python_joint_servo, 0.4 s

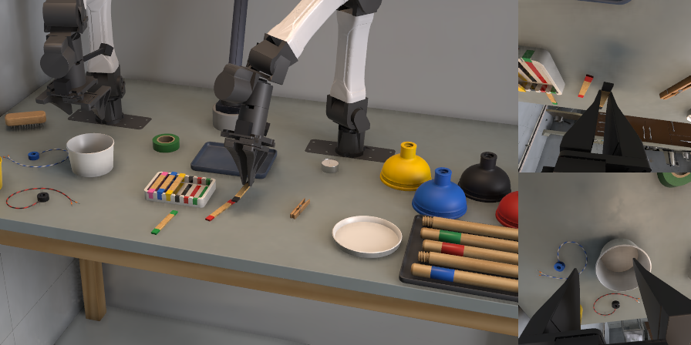R joints 11 -1 108 76 90 12, 266 -249 115, -5 -1 -100, 1 100 -1, 75. L joints 33 -3 127 29 104 25, 340 142 46, 50 -5 -87, 9 100 0, 11. Camera 1811 597 890, -85 -25 -47, -28 96 0
right.servo_j([0.198, -0.017, 1.877, 1.331, 1.572, 0.208])
right.gripper.move(0.075)
left.servo_j([0.583, -0.044, 2.211, 0.501, 1.808, 0.435])
left.gripper.move(0.011)

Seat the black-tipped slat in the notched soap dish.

left.servo_j([0.819, 0.158, 1.925, 0.663, 1.932, 0.720])
left.gripper.move(0.008)
